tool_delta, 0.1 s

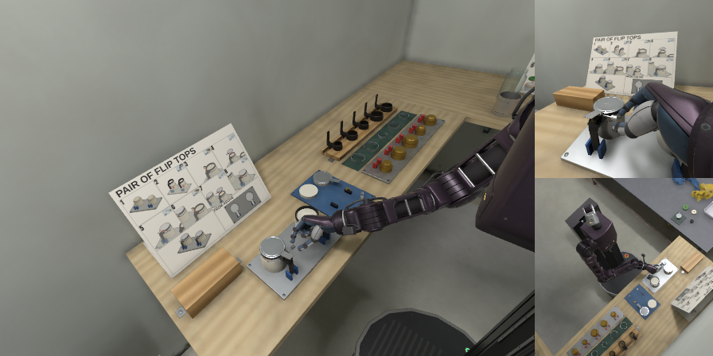R 7 619 438, -65 67 -36, -65 -24 72, 6, tips 13 26 105, 13 53 106, 5 36 60, -8 34 54, -18 34 48. Base. Camera 1512, -8 65 75, 99 12 0

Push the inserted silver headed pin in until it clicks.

R495493495500500500499t500500500i500500500m500501501r500500501l500500501 B500500500
